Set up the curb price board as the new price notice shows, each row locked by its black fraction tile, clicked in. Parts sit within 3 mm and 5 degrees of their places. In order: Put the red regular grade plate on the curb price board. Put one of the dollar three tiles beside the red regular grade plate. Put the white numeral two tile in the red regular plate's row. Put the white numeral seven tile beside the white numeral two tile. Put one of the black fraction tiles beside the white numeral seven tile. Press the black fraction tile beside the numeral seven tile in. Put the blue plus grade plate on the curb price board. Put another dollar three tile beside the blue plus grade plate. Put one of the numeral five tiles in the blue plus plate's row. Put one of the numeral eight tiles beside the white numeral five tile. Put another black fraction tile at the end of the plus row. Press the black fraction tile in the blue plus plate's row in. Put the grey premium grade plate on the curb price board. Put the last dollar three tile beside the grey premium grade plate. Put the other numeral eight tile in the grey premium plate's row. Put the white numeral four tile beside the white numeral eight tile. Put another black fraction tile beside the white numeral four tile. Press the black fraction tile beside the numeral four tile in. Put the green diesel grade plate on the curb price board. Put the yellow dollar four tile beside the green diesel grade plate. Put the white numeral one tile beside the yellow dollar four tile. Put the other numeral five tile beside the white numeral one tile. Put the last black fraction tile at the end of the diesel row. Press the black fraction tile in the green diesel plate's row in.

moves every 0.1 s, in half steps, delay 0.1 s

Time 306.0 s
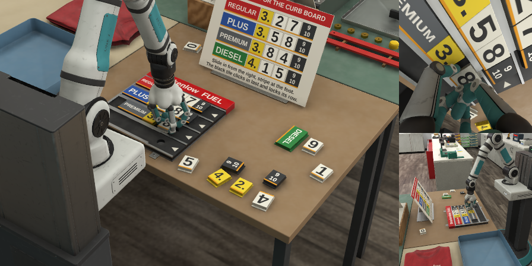C540 R471817644504600500582497443051t500464647i480507593m519526647r480526647l513504621e445667598

Rt500481498m500501500r501500500
Rt500483501m499499500
Rt500495503r506497499
Rt500504504r503499500
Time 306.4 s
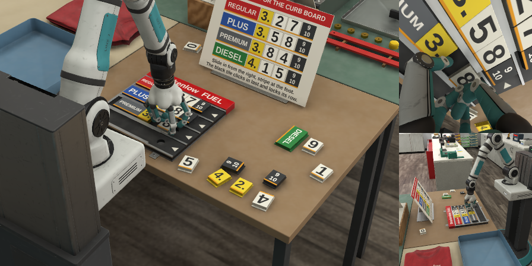C540 R471818644504600499582496443066t500446645i480507593m520528647r479527647l513504621e445667598

Rt500511505r501499500
Rt500513504r499500500
R503504495t500517502
Rt500519499
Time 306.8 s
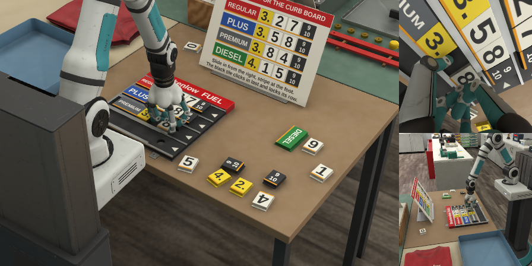C540 R470817644503600500582498443062t500449651i480507593m519527646r481526647l513504621e445667597

Rt500515495
R503506495t500503494
R502492496t500491494
R502474496t500487496
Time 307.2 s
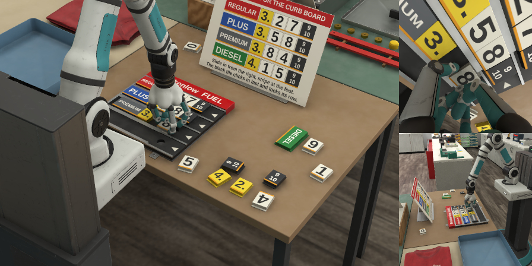C540 R471817644503600500582497443052t500464646i480507593m519527646r481526647l513504621e445667597

R506462488t500489500
R516460477t500497502
R542466454500498500500t500501503
R564476432
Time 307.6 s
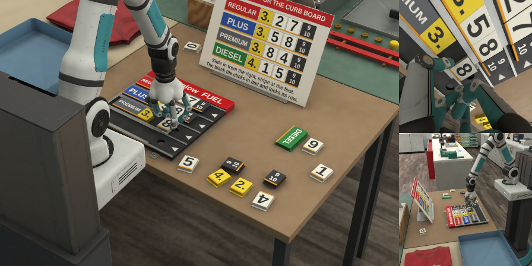C540 R474810640504600500582496443059t500452646i480507593m519527646r481526647l513504621e444662589

R578484414499498502500
R585486406499496502500t500501500
R587488401499496502500
R588490399499496502500
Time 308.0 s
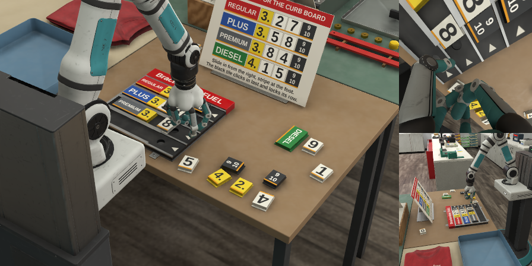C540 R491806622503600500584498445058t500454647i480507593m519527646r481526647l513504621e449660579

R587494401499496502500
R588498404500496500500
R589502402500496500500
R589504402499496502500
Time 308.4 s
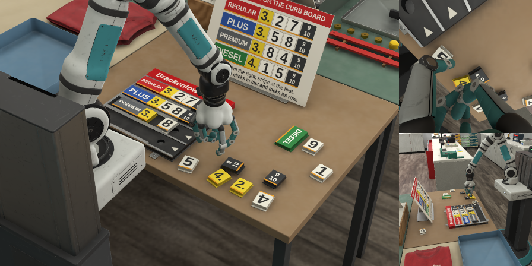C540 R510805601501600501585500448058t500455647i480507593m519527646r481526647l513504621e457661571

R587508401499496502500
R586512403
R582518407498496499500
R576524418498496499500
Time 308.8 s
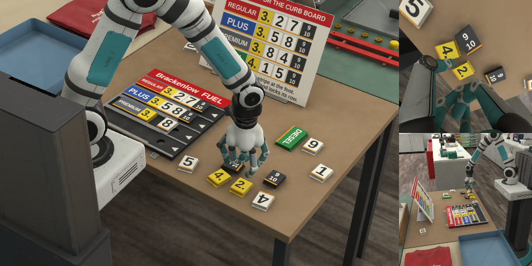C540 R526807582499600502586501450058t500455647i480507593m519527646r481526647l513504621e465665566

R558526436
R538526457500498500500
R518520478
R505514494498500499500
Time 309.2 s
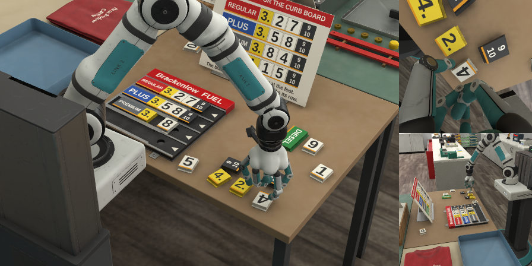C540 R540813568498600502588502452058t500455647i480507593m519527646r481526647l513504621e477672560

hold
hold
R498498499
hold
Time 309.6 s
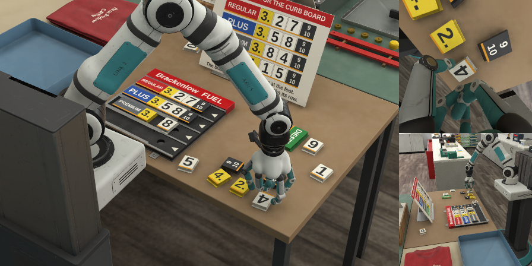C540 R540815567499600501588501452058t500455647i480507593m519527646r481526647l513504621e478672561

hold
hold
hold
R497498501
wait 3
R498510499
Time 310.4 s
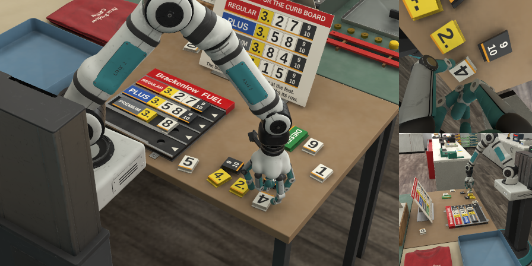C540 R540815567499600501588501452058t500455647i480507593m519527646r481526647l513504621e478672561

R497522496
R497526496
R496524498
R497518501500500500500
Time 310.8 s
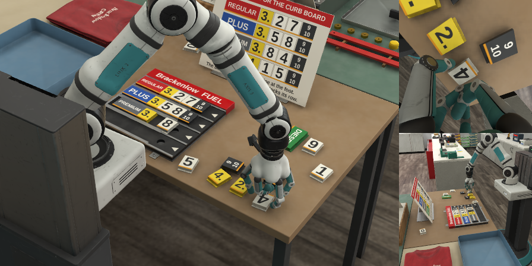C540 R540819567499600501588502452058t500455647i480507593m519527646r481526647l513504621e481674561

R498510499
R498504499
R498500499
hold
